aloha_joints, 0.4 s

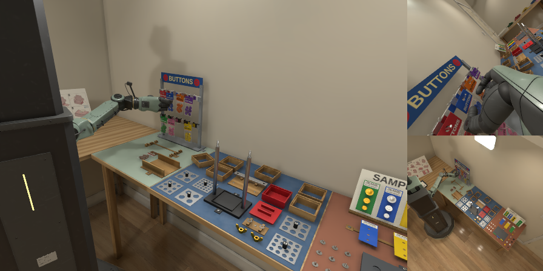R joints 58 17 89 105 60 -24, 265 -671 269, 20 -98 -8, -98 -20 0, 20, tips 22 29 129, 23 83 130, 8 52 89, -13 49 79. Torso joints 638. Base. Camera -827 -32 552, 72 -60 -36, -63 -78 4
[1.020, 0.296, 1.552, 1.825, 1.041, -0.415, 0.17, 0.022, 0.029, 0.129, 0.023, 0.083, 0.130, 0.008, 0.052, 0.089, -0.013, 0.049, 0.079, 0.638, 0.000, 0.000, 0.000]

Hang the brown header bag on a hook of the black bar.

[1.031, 0.352, 1.531, 1.847, 1.045, -0.457, 0.13, 0.022, 0.032, 0.129, 0.023, 0.079, 0.130, 0.008, 0.052, 0.089, -0.013, 0.049, 0.079, 0.638, 0.000, 0.000, 0.000]
